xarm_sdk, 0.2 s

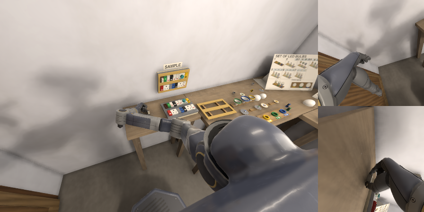R 561 -267 13, -24 -73 -64, 95 -31 0, 12, tips 16 28 125, 15 66 126, 7 45 63, -10 43 57, -22 42 51. L 389 323 314, 0 0 -100, -100 0 0, 96, tips 15 12 123, 21 -106 124, 4 -106 125, -13 -107 122, -28 -104 102. Base. Head -35 45. Camera 100 -45 586, 59 -41 -70, -57 -82 0
right.set_servo_cartesian([561.4, -266.5, 13.2, 179.9, 50.1, 71.8])
right.set_gripper_position(111)
right.move_thumb(15.7, 27.9, 124.5)
right.move_index(14.8, 66.1, 125.7)
right.move_middle(6.6, 44.7, 63.1)
right.move_ring(-9.9, 42.8, 56.8)
right.move_little(-21.7, 41.6, 51.2)
left.set_servo_cartesian([389.2, 322.5, 314.2, 179.8, -0.1, -90.0])
left.set_gripper_position(850)
left.move_thumb(15.1, 12.0, 123.1)
left.move_index(21.1, -105.7, 124.2)
left.move_middle(4.0, -106.2, 125.3)
left.move_ring(-12.5, -106.9, 121.5)
left.move_little(-28.1, -104.4, 102.2)
base.move(0.0, 0.0, 0.0)
head.move(-34.6, 44.6)

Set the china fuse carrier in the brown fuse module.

right.set_servo_cartesian([561.3, -266.7, 12.1, 180.1, 49.9, 71.9])
right.set_gripper_position(51)
right.move_thumb(16.1, 29.7, 124.1)
right.move_index(15.5, 64.4, 125.0)
right.move_middle(6.6, 44.6, 62.5)
right.move_ring(-9.9, 42.8, 55.8)
right.move_little(-21.2, 41.0, 51.3)
left.set_servo_cartesian([389.6, 322.4, 314.1, 179.8, -0.1, -90.0])
